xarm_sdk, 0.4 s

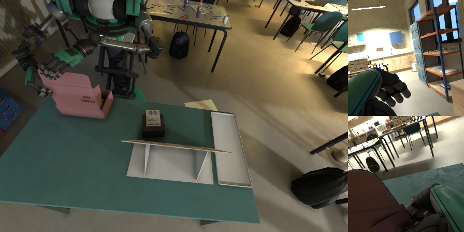R 636 -89 967, 12 84 -52, 99 -13 1, 0, tips 15 42 121, 22 56 125, 4 58 124, -12 61 122, -27 57 110. L 666 -11 1105, 47 -57 -68, -83 -1 -56, 43, tips 16 -19 124, 21 -77 125, 4 -77 125, -12 -78 122, -28 -80 109. Base. Camera 1165 472 1557, -62 6 -78, -7 99 13
right.set_servo_cartesian([635.7, -89.4, 967.5, 179.0, -58.4, 83.3])
right.set_gripper_position(1)
right.move_thumb(15.1, 42.3, 121.5)
right.move_index(21.8, 56.5, 124.5)
right.move_middle(4.1, 58.5, 124.4)
right.move_ring(-12.2, 60.9, 122.2)
right.move_little(-27.2, 56.6, 109.6)
left.set_servo_cartesian([666.2, -10.8, 1105.0, -140.4, -28.4, -110.7])
left.set_gripper_position(385)
left.move_thumb(15.7, -19.0, 123.9)
left.move_index(21.4, -77.3, 125.3)
left.move_middle(4.0, -77.5, 125.2)
left.move_ring(-12.0, -77.7, 121.9)
left.move_little(-27.8, -79.9, 109.3)
base.move(0.0, 0.0, 0.0)

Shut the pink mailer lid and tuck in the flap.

right.set_servo_cartesian([636.7, -89.2, 966.1, 179.3, -58.3, 82.8])
right.set_gripper_position(0)
right.move_thumb(17.1, 60.9, 113.1)
right.move_index(20.5, 44.1, 119.5)
right.move_middle(4.6, 48.8, 119.5)
right.move_ring(-12.2, 57.6, 121.4)
right.move_little(-27.3, 56.6, 109.6)
left.set_servo_cartesian([636.3, -11.3, 1082.1, -147.8, -30.8, -107.1])
left.set_gripper_position(429)
left.move_thumb(14.8, -13.4, 124.7)
left.move_index(21.4, -76.5, 125.2)
left.move_middle(4.0, -76.6, 125.1)
left.move_ring(-12.0, -77.3, 121.9)
left.move_little(-27.8, -80.1, 109.3)
base.move(-0.1, 0.1, 0.0)
